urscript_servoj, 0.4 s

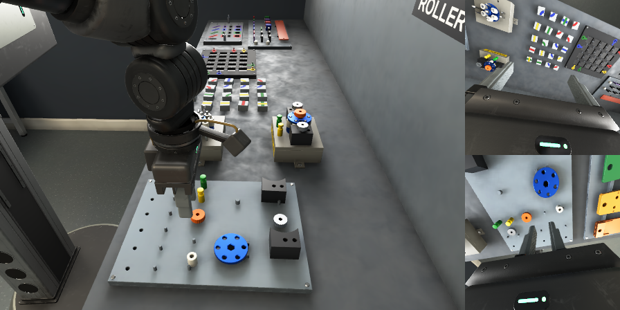R joints 111 40 -125 107 -65 9 -21, 507 -315 98, 0 0 -100, -8 -100 0, 26. L joints 132 15 -131 76 -74 46 143, 590 229 332, 0 0 -100, 0 100 0, 110. Torso joints 758. Base. Camera 573 -646 449, 2 79 -62, 100 -3 -2
servoj([1.9345, 0.6921, -2.1756, 1.8693, -1.1399, 0.1644, -0.3676]) # right
rq_move(196) # right
servoj([2.3114, 0.2590, -2.2812, 1.3341, -1.2983, 0.7992, 2.4949]) # left
rq_move(0) # left
set_torso([0.758])
set_base([0.000, 0.000, 0.0000])

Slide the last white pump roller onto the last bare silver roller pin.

servoj([1.8043, 0.7893, -2.1686, 1.8101, -1.1170, 0.0610, -0.5088]) # right
servoj([2.3093, 0.2634, -2.2799, 1.3387, -1.2960, 0.7944, 2.4970]) # left
set_torso([0.760])
set_base([0.000, 0.000, -0.0002])
